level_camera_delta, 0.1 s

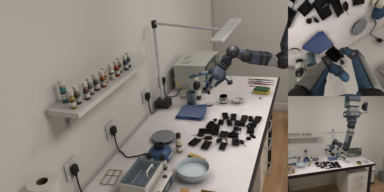R 260 765 1774, -58 81 7, -81 -59 9, 70, tips 0 28 101, 23 1 151, 0 114 129, -23 0 151. Base. Camera 1731, -5 40 92, 99 13 0

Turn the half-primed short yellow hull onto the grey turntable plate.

R499499500500500500499i495500499m500501499r505500498 B469517500
